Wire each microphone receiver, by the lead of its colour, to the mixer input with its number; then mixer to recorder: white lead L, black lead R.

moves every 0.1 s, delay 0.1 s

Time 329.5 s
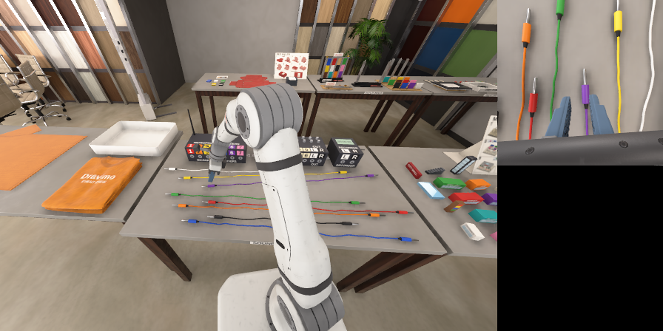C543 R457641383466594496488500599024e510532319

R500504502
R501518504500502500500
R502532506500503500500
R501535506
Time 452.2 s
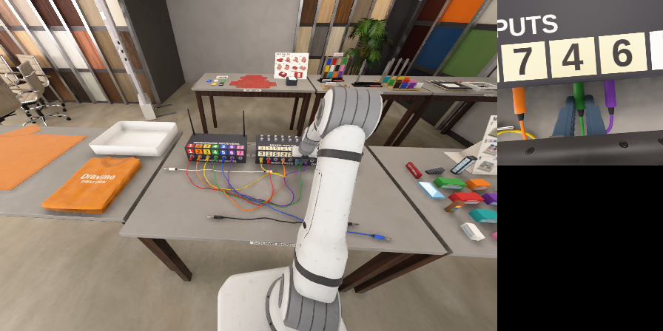C543 R569648418501594533600500495012e550536328

hold
hold
hold
R500500500
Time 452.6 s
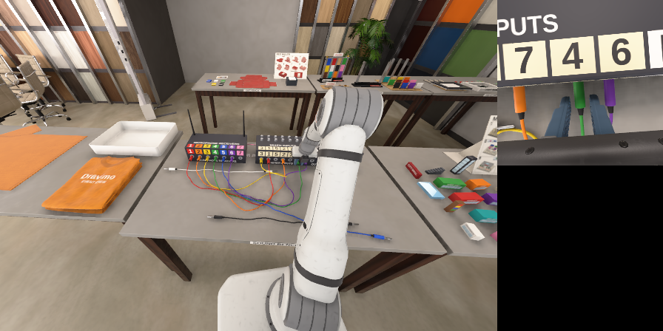C543 R569648417501594533600500495024e550536328

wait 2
R501482494500501500500
R504467485500504500500
R511469474500510500500
R518485467500515500500
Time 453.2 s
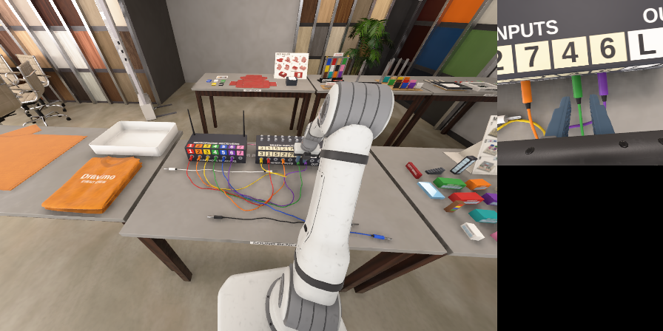C543 R570639413503594534600500490024e549532323

R522496465500518500500
R522499464500520500500
R522500464499520500500
R522501465499519499500
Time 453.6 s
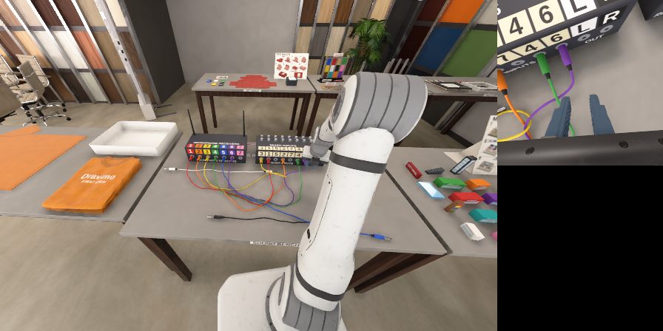C543 R579637398511594532593501464024e549526312

R522501464500519499500
R522501464500520500500
R522501464500520500500
R522502464499520500500
